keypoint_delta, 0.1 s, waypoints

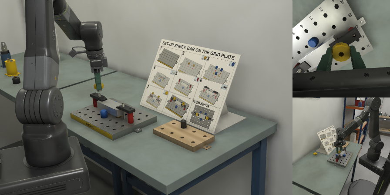R -233 556 1574, 0 100 0, -19 0 98, 36. Camera 1547, -3 37 93, 100 7 0

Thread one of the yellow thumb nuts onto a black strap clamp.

R499510500494500536507500465
